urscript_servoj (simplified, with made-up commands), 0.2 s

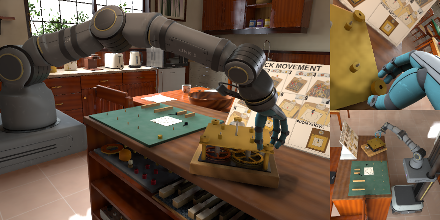R joints 46 64 -31 50 65 53 -69, 443 -491 100, 0 0 -100, 95 -31 0, 32, tips 13 17 105, 20 62 105, 5 61 105. Torso joints 594. Base. Camera -99 -719 323, 65 71 -26, 74 -67 1
servoj([0.7962, 1.1095, -0.5393, 0.8780, 1.1335, 0.9307, -1.2050])
rq_move(153)
set_thumb([0.013, 0.017, 0.105])
set_index([0.020, 0.062, 0.105])
set_middle([0.005, 0.061, 0.105])
set_torso([0.594])
set_base([0.000, 0.000, 0.0000])

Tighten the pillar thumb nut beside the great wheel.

servoj([0.7982, 1.1151, -0.5406, 0.8665, 1.1320, 0.9339, -1.1982])
rq_move(171)
set_thumb([0.013, 0.022, 0.105])
set_index([0.020, 0.057, 0.105])
set_middle([0.005, 0.056, 0.105])
